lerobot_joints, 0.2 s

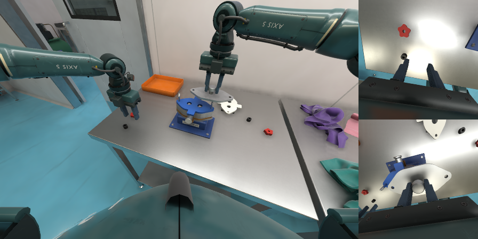R joints 112 26 -100 79 -70 93 72, 519 -125 198, 0 1 -100, -36 -93 -1, 29. L joints 113 39 -121 94 -73 74 27, 494 209 85, 0 0 -100, -35 -94 0, 46. Torso joints 366. Base. Head 0 45. Camera 112 0 437, 71 0 -70, 0 -100 0
{"right_j1.pos": 111.6, "right_j2.pos": 26.4, "right_j3.pos": -100.5, "right_j4.pos": 79.1, "right_j5.pos": -70.5, "right_j6.pos": 92.8, "right_j7.pos": 72.4, "right_grip.pos": 27, "left_j1.pos": 113.5, "left_j2.pos": 38.9, "left_j3.pos": -121.1, "left_j4.pos": 94.4, "left_j5.pos": -72.7, "left_j6.pos": 73.8, "left_j7.pos": 27.3, "left_grip.pos": 42, "t1.pos": 366.1, "forward.pos": 0.0, "left.pos": 0.0, "turn_left.pos": 0.0, "pan.pos": 0.0, "tilt.pos": 44.7}

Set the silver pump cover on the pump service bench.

{"right_j1.pos": 112.5, "right_j2.pos": 35.1, "right_j3.pos": -100.7, "right_j4.pos": 84.3, "right_j5.pos": -71.5, "right_j6.pos": 94.2, "right_j7.pos": 69.1, "right_grip.pos": 0, "left_j1.pos": 114.8, "left_j2.pos": 33.1, "left_j3.pos": -117.9, "left_j4.pos": 93.7, "left_j5.pos": -69.9, "left_j6.pos": 76.0, "left_j7.pos": 32.3, "left_grip.pos": 42, "t1.pos": 366.3, "forward.pos": 0.0, "left.pos": 0.0, "turn_left.pos": 0.0, "pan.pos": 0.0, "tilt.pos": 44.7}
